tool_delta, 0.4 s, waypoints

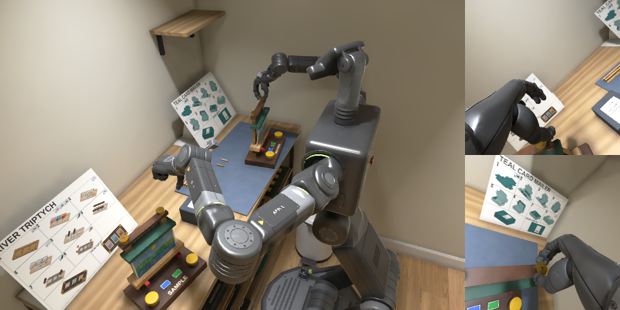R 90 738 1452, 1 100 2, -63 -1 78, 19, tips 14 28 124, 23 61 125, 6 64 125, -10 43 56, -22 42 50. L -247 683 806, -21 96 16, 75 26 -60, 55, tips 15 -12 124, 24 -82 125, 7 -82 125, -10 -40 66, -22 -39 60. Base. Camera 1860, -4 59 80, 100 7 0

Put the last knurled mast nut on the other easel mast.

R499503501501498600485t501511497i499497499m500493498r500500500l501500500 L499500501500500500501t500500500i500500500m500499500r500500500l500500500 B500500500
